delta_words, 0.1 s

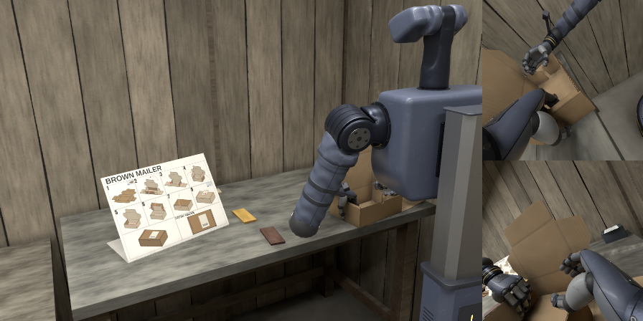R 549 634 1586, -94 23 -27, -34 -36 87, 48, tips 15 16 124, 21 78 125, 4 79 125, -12 78 122, -28 82 109. L 380 693 1473, 5 100 3, -87 5 -50, 28, tips 15 -30 124, 21 -74 125, 4 -72 126, -13 -69 122, -28 -64 110. Base. Camera 1522, -1 30 96, 100 4 0

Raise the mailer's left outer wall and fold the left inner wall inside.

R left 2 down 12 near 1 tipnear 2 open 1t498499500i500499500m500501500r496494499l500497500 L left 2 down 2 tipaway 4 tipright 7 close 3t500496500i500500500m500500500r500501500l501500499 B500500500
